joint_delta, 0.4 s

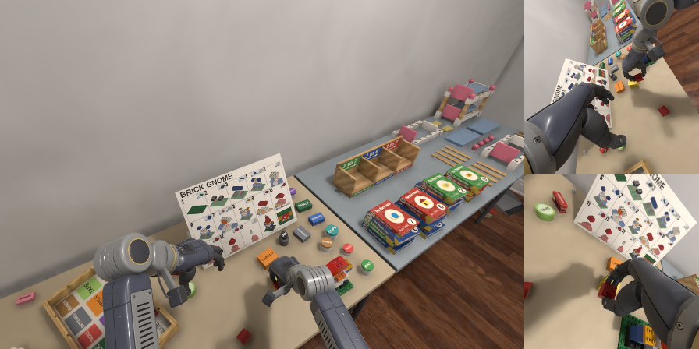R joints -1 2 -7 85 8 -49 -12, 474 -123 95, 1 1 -100, 96 29 1, 26, tips 14 25 124, 24 66 125, 6 67 125, -10 42 56, -22 42 51. L joints -50 20 52 106 14 -97 -51, 439 80 265, 0 0 -100, -62 79 0, 75, tips 15 -2 124, 24 -92 125, 6 -92 125, -10 -41 66, -21 -40 59. Torso joints 742. Base. Camera 116 -13 853, 75 -12 -65, -15 -99 0

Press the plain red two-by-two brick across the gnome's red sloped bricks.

R593529579560610369301486t502517495i499491497m500493497r500500500l501499500 L500500500500500500500499t500500500i500500500l500500499 B500500500
